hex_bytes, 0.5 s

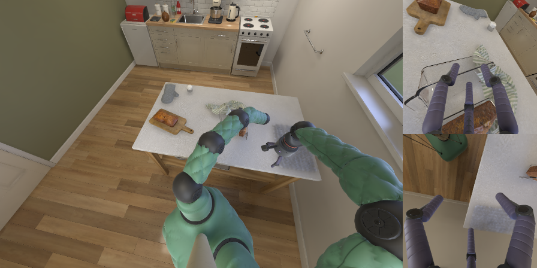R 381 663 281, 0 100 0, -57 0 82, 102. L 240 801 697, -68 47 57, 11 -70 71, 48. Camera 974, 0 84 54, 100 0 0

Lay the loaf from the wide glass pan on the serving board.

8008008008008008000018DA9196D88098057F300C
